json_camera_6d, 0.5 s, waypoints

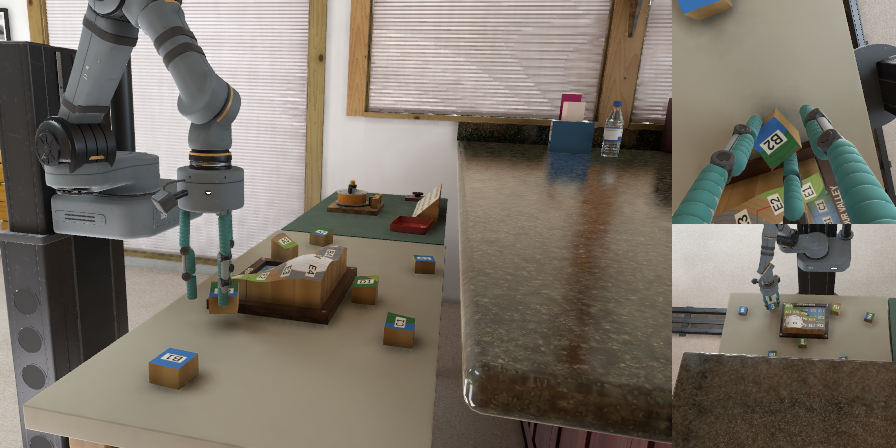R -198 107 827, -3 97 23, -99 0 -14, 52. Base. Camera 361, 4 -97 -23
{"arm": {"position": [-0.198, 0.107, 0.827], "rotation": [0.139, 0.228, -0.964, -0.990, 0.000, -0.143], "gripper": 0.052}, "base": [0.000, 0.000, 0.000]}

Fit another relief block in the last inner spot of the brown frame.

{"arm": {"position": [-0.171, 0.011, 0.874], "rotation": [-0.402, 0.194, -0.895, -0.915, -0.120, 0.385], "gripper": 0.013}, "base": [0.000, 0.000, 0.000]}
